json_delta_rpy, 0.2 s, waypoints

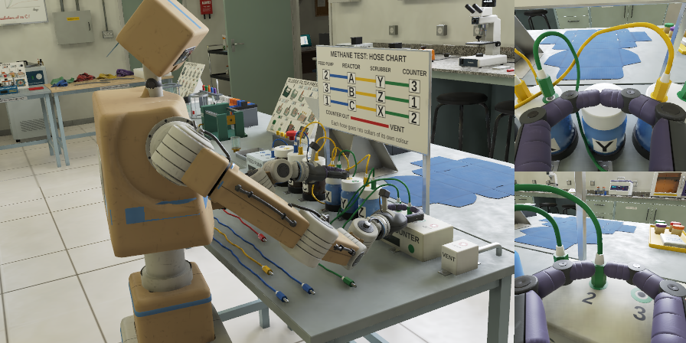R 649 -73 97, 88 48 0, 48 -88 0, 7, tips 0 -13 130, 0 11 131. L 578 166 143, 96 17 -21, 18 -98 0, 0, tips 0 7 131, 0 -6 131. Base. Camera -127 -1296 629, 27 92 -28, 95 -30 -7

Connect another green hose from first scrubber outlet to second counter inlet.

{"right": {"position": {"x": -0.1, "y": -0.1, "z": 0.9}, "rotation": {"roll": 0.0, "pitch": 0.1, "yaw": 0.0}, "grip": 0.00, "thumb": {"thumb_x": 0.0, "thumb_y": 17.9, "thumb_z": -13.0}, "index": {"index_x": 0.0, "index_y": -27.1, "index_z": -21.1}}, "left": {"position": {"x": -1.9, "y": 4.1, "z": -0.5}, "rotation": {"roll": 0.2, "pitch": -0.6, "yaw": 1.0}, "thumb": {"thumb_x": 0.0, "thumb_y": 2.0, "thumb_z": -1.0}, "index": {"index_x": 0.0, "index_y": -1.0, "index_z": -1.0}}, "base": {"forward": 0.0, "left": -0.2, "turn_left": 0.0}}
